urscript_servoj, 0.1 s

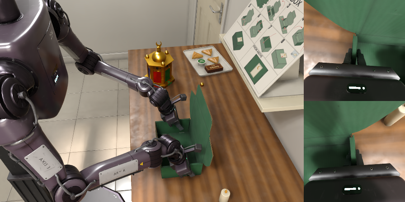R joints 13 11 -34 75 -2 -57 37, 555 -99 881, 45 1 -89, 1 -100 0, 9. L joints 14 22 -36 82 -17 -55 56, 548 139 899, 47 -2 -88, 1 -100 3, 16. Torso joints 933. Base. Camera 382 -662 1796, 4 74 -67, 100 -8 -4
servoj([0.2233, 0.1866, -0.5913, 1.3090, -0.0369, -0.9972, 0.6437]) # right
rq_move(235) # right
servoj([0.2392, 0.3833, -0.6334, 1.4348, -0.2901, -0.9673, 0.9788]) # left
rq_move(219) # left
set_torso([0.933])
set_base([0.000, 0.000, 0.0000])

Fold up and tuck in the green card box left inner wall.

servoj([0.2164, 0.1967, -0.6089, 1.2877, -0.0168, -0.9484, 0.6446]) # right
rq_move(255) # right
servoj([0.2185, 0.3831, -0.5842, 1.4362, -0.3262, -0.9346, 0.9893]) # left
rq_move(232) # left
set_torso([0.932])
set_base([0.000, 0.000, -0.0006])
